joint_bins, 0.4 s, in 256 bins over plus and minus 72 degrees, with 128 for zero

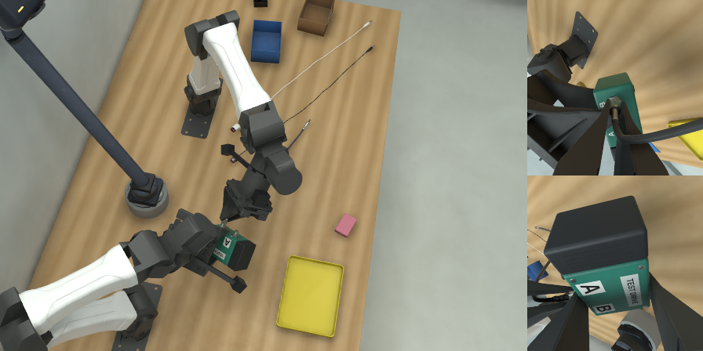R joints 44 -48 141 52 70 -116, 212 -127 953, 15 61 -78, -20 -75 -63, 60. L joints 53 14 90 51 52 -2, 211 -69 975, -28 -64 -71, 81 24 -53, 12. Camera 351 -604 2168, -6 48 -88, 98 20 4

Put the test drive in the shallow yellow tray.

128 128 128 128 129 128 169 116 130 144 112 106 199 23
